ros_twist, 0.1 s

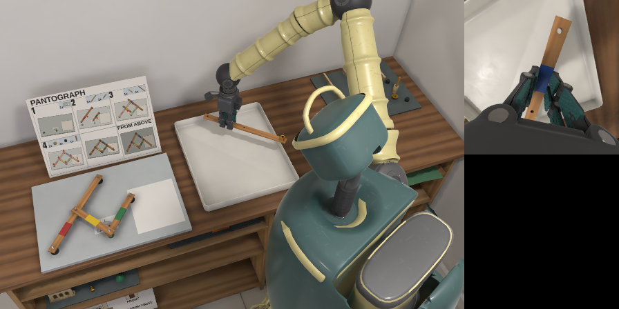R 701 -248 111, 1 0 -100, 42 -91 0, 21. Base. Camera -233 627 1497, 45 -44 -78, -68 -73 1

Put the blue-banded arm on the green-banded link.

twist: {linear: {x: 0.000, y: 0.000, z: 0.000}, angular: {x: 0.00, y: 0.00, z: 0.00}}
gripper: {position: 0.010}
cmd_vel: {linear: {x: 0.000, y: 0.000}, angular: {z: 0.57}}
